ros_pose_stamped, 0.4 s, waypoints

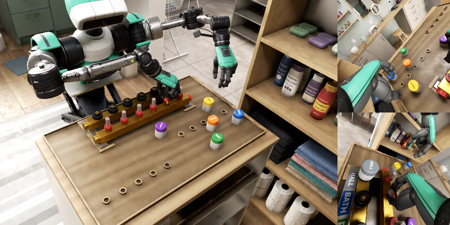R 478 122 957, 1 0 -100, 49 87 0, 13, tips 13 31 124, 23 55 123, 7 64 125, -10 43 56, -22 42 51. L 575 307 1024, 0 -1 -100, -94 33 0, 47, tips 15 -16 124, 24 -78 125, 6 -78 125, -10 -40 66, -21 -39 59. Base. Camera 1216 -487 1707, -57 49 -66, 60 80 6
right_pose: {position: {x: 0.4781, y: 0.1223, z: 0.9571}, orientation: {x: 0.253, y: 0.967, z: 0.000, w: 0.004}}
right_gripper: {position: 0.0131}
right_thumb: {thumb_x: 0.0134, thumb_y: 0.0314, thumb_z: 0.1240}
right_index: {index_x: 0.0230, index_y: 0.0554, index_z: 0.1229}
right_middle: {middle_x: 0.0067, middle_y: 0.0637, middle_z: 0.1255}
right_ring: {ring_x: -0.0099, ring_y: 0.0428, ring_z: 0.0562}
right_little: {little_x: -0.0223, little_y: 0.0421, little_z: 0.0510}
left_pose: {position: {x: 0.5746, y: 0.3066, z: 1.0236}, orientation: {x: 0.578, y: -0.816, z: 0.003, w: 0.003}}
left_gripper: {position: 0.0474}
left_thumb: {thumb_x: 0.0154, thumb_y: -0.0156, thumb_z: 0.1242}
left_index: {index_x: 0.0239, index_y: -0.0782, index_z: 0.1254}
left_middle: {middle_x: 0.0063, middle_y: -0.0777, middle_z: 0.1253}
left_ring: {ring_x: -0.0096, ring_y: -0.0403, ring_z: 0.0659}
left_little: {little_x: -0.0210, little_y: -0.0392, little_z: 0.0595}
base: {forward: 0.0000, left: 0.0000, turn_left: 0.000}

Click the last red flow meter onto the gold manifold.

right_pose: {position: {x: 0.4773, y: 0.1173, z: 0.9551}, orientation: {x: 0.253, y: 0.968, z: 0.000, w: 0.002}}
right_gripper: {position: 0.0000}
right_thumb: {thumb_x: 0.0140, thumb_y: 0.0434, thumb_z: 0.1210}
right_index: {index_x: 0.0230, index_y: 0.0565, index_z: 0.1230}
right_middle: {middle_x: 0.0058, middle_y: 0.0518, middle_z: 0.1215}
right_ring: {ring_x: -0.0100, ring_y: 0.0428, ring_z: 0.0564}
right_little: {little_x: -0.0220, little_y: 0.0422, little_z: 0.0510}
left_pose: {position: {x: 0.5748, y: 0.3066, z: 1.0229}, orientation: {x: 0.578, y: -0.816, z: 0.003, w: 0.003}}
left_gripper: {position: 0.0475}
left_thumb: {thumb_x: 0.0157, thumb_y: -0.0155, thumb_z: 0.1241}
left_index: {index_x: 0.0239, index_y: -0.0786, index_z: 0.1250}
left_middle: {middle_x: 0.0062, middle_y: -0.0784, middle_z: 0.1255}
left_ring: {ring_x: -0.0096, ring_y: -0.0403, ring_z: 0.0657}
left_little: {little_x: -0.0208, little_y: -0.0393, little_z: 0.0595}
base: {forward: -0.0001, left: -0.0001, turn_left: 0.000}
